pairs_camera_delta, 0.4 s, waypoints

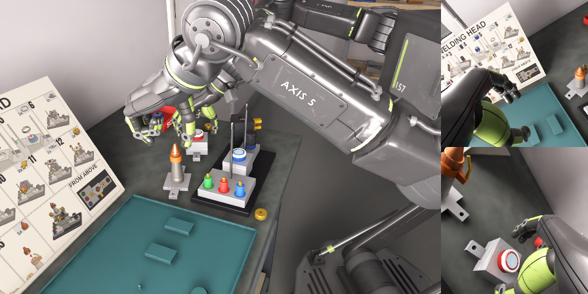R -65 -45 904, -1 74 67, -100 1 -2, 76, tips 15 1 124, 24 93 126, 6 92 125, -10 40 66, -22 39 60. L -83 -15 516, 5 74 67, 93 20 -30, 44, tips 15 -17 124, 24 -76 125, 6 -76 126, -10 -41 66, -21 -39 59. Base. Camera 507, 1 -85 -53

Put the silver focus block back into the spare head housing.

R: position x=-1 y=+24 z=+15 rotation rx=+0.0 ry=+0.0 rz=+0.1 grip=-24 thumb thumb_x=+0 thumb_y=+13 thumb_z=+0 index index_x=+0 index_y=-10 index_z=+0 middle middle_x=+0 middle_y=-12 middle_z=+0 ring ring_x=+0 ring_y=+0 ring_z=+0 little little_x=+0 little_y=+1 little_z=+0 | L: position x=+0 y=+0 z=+0 thumb thumb_x=+0 thumb_y=+0 thumb_z=+0 middle middle_x=+0 middle_y=+0 middle_z=+0 ring ring_x=+0 ring_y=+0 ring_z=+0 little little_x=+0 little_y=+0 little_z=+0 | base forward=+0 left=+0 turn_left=+0.0
